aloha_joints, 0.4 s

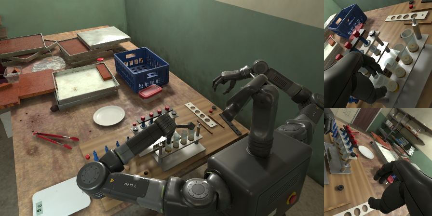R joints 77 79 -42 109 111 -59 -20, 501 -293 270, 23 25 -94, 63 70 34, 40, tips 14 20 124, 24 75 126, 6 75 125, -10 40 66, -21 39 59. L joints 93 46 -71 132 63 -79 53, 437 77 163, 2 -3 -100, -84 54 -3, 25, tips 15 -26 124, 23 -68 125, 7 -66 125, -10 -42 59, -21 -40 54. Torso joints 151. Base. Camera -122 467 886, 66 -42 -62, -53 -85 1
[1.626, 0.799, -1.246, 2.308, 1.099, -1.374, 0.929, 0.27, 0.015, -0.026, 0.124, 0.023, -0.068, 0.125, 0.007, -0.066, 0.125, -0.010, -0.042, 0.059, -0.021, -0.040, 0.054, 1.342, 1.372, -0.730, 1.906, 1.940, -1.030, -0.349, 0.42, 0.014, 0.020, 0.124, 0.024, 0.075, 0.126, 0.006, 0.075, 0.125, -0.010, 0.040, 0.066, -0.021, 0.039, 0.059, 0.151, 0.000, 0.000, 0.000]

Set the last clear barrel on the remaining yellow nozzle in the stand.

[1.610, 0.801, -1.255, 2.312, 1.078, -1.364, 0.931, 0.11, 0.015, -0.031, 0.123, 0.023, -0.065, 0.124, 0.007, -0.063, 0.125, -0.011, -0.042, 0.058, -0.021, -0.041, 0.054, 1.342, 1.371, -0.730, 1.906, 1.940, -1.030, -0.349, 0.42, 0.015, 0.019, 0.124, 0.024, 0.074, 0.126, 0.006, 0.075, 0.125, -0.010, 0.040, 0.066, -0.021, 0.039, 0.059, 0.151, 0.000, 0.000, 0.000]
